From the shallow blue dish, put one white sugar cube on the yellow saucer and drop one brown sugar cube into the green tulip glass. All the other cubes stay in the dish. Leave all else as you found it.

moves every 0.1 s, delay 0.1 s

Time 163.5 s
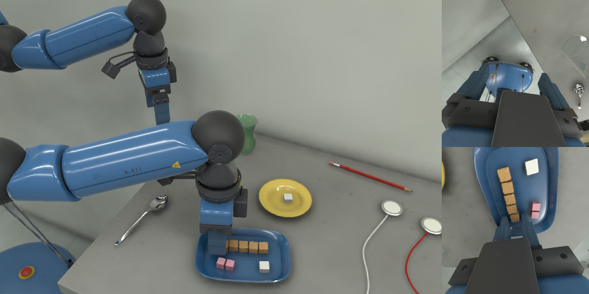C539 R500645362500600500492500400025e421597357 L466631440500600500534500406094e389594449

R500500500
R499500500500500500475
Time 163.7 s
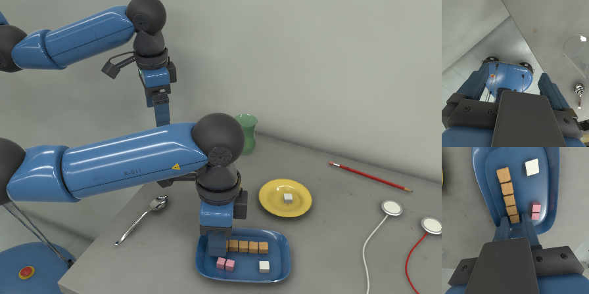C539 R500646362500600500492500400025e421597357 L466631440500600500534500406094e389594449

hold
R500500500
hold
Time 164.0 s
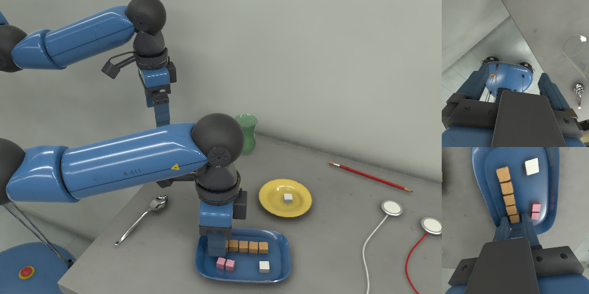C539 R500646362500600500492500400021e421597357 L466631440500600500534500406094e389594449

hold
hold
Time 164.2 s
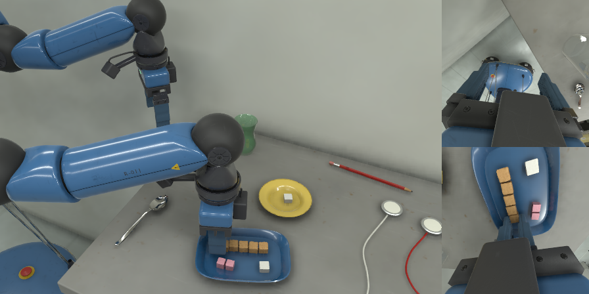C539 R500646362500600500492500400015e421597357 L466631440500600500534500406094e389594449

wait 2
R500485500
R500470502500499499500
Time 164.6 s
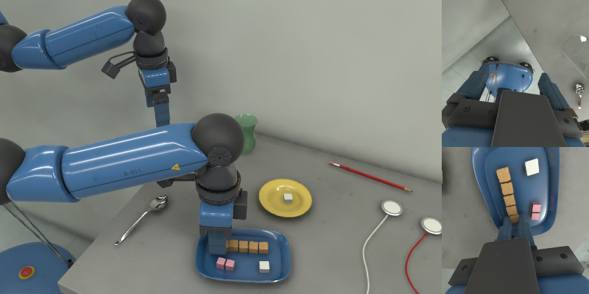C539 R500645362500600500492500400015e421597357 L466631440500600500534500406094e389594449

R502461513501495496500
R504461525503490494500
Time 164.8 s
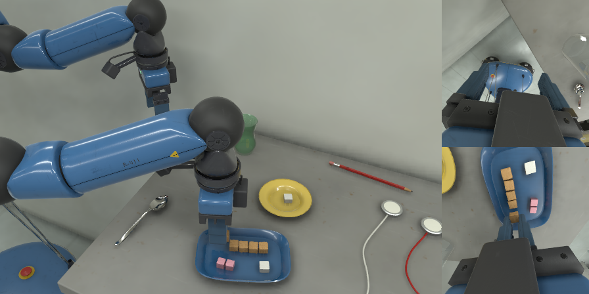C539 R501637363502600500493500400015e422597357 L466631440500600500534500406094e389594449

R507467533503486495500
R508476538503484496500
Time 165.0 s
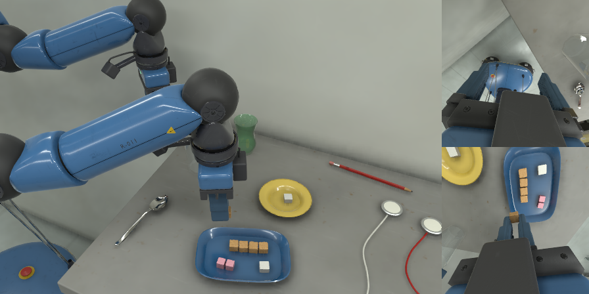C539 R502629370506600503503503400015e422596359 L466631440500600500534500406094e389594449

R509482541504483497500
R508486542504482498500
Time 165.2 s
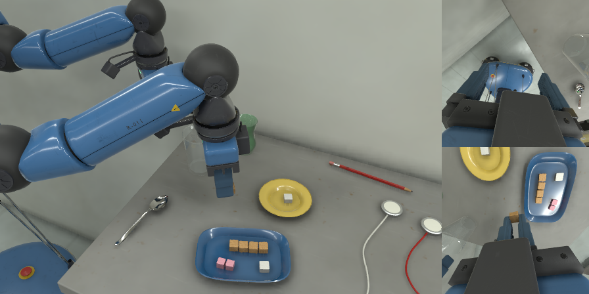C539 R503624378508599506515505401015e424595361 L466631440500600500534500406094e389594449

R508489542503482498500
R508490542503482499500
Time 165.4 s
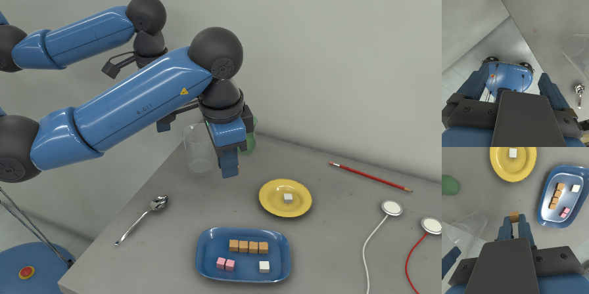C539 R505621388509599510529507405015e427593365 L466631440500600500534500406094e389594449

R508492542502482499500
R508493542502483498500
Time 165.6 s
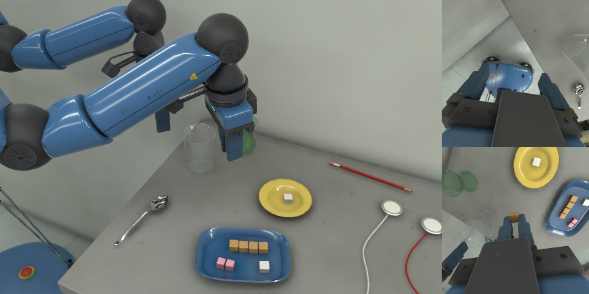C539 R507619397508599513542509410015e430590368 L466631440500600500534500406094e389594449

R508495541503483497500
R509497541503482496500
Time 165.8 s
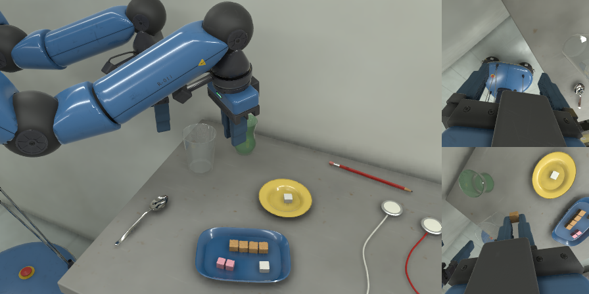C539 R509618406507599515554509416015e433587372 L466631440500600500534500406094e389594449

R508499541503483495500
R508501540503484494500
